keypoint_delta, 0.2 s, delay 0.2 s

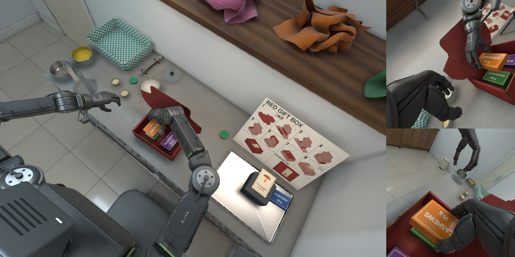R -108 846 400, 0 100 -1, -81 0 58, 62, tips 13 4 105, 18 80 107, 3 77 106, -10 76 102, -23 78 90. L -302 779 442, 21 96 16, -78 26 -57, 36, tips 13 -15 104, 18 -63 105, 3 -64 106, -10 -64 102, -23 -66 92. Base. Camera 967, 8 91 41, 100 -8 0

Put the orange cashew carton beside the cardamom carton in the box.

R488570508490501513512500491t498510500i500500500m501493499r501497500l500500500 L501500500496500497503498502t500500501i500500500m500500500r500500500l500500500 B500500500
